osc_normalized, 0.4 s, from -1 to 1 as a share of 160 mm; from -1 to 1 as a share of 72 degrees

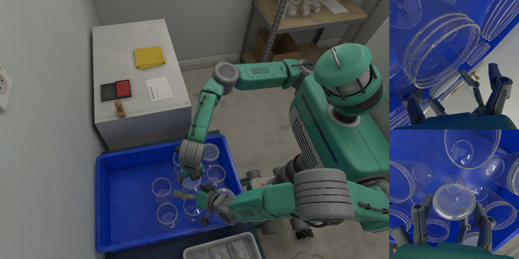R 549 39 139, 0 0 -100, -97 -26 0, 79. L 565 79 135, 58 -60 -55, 80 28 53, 116. Base. Camera 607 408 1044, -10 -55 -83, -99 14 2

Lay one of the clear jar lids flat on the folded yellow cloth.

[-0.033, 0.020, -0.083, 0.000, 0.000, 0.000, -0.21, 0.084, -0.041, -0.002, 0.000, 0.000, 0.000, -1.00, 0.000, 0.000, 0.000]
